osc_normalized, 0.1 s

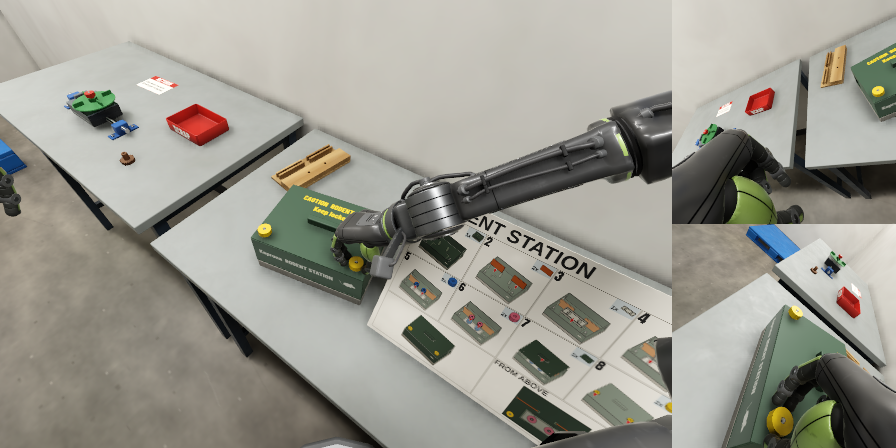R 427 -118 117, 1 0 -100, 73 69 1, 28, tips 15 24 125, 24 67 125, 7 68 125, -10 40 66, -21 39 59. L 433 331 334, 0 1 -100, -94 34 0, 11, tips 15 -29 124, 15 -65 126, 6 -44 74, -10 -40 66, -21 -39 59. Base. Camera 99 -14 624, 64 -13 -76, -20 -98 0

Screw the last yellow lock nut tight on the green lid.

[-0.006, 0.001, 0.003, 0.011, -0.002, -0.044, 0.50, 0.006, -0.020, 0.001, 0.000, -0.022, 0.001, 0.000, -0.017, 0.000, 0.000, 0.000, 0.000, 0.000, 0.000, 0.000, 0.000, 0.000, 0.000, 0.000, 0.000, 0.000, 0.78, 0.000, 0.000, 0.000, 0.000, 0.000, 0.000, 0.000, 0.000, 0.000, 0.000, 0.000, 0.000, 0.000, 0.000, 0.000, 0.000, 0.000, 0.000]
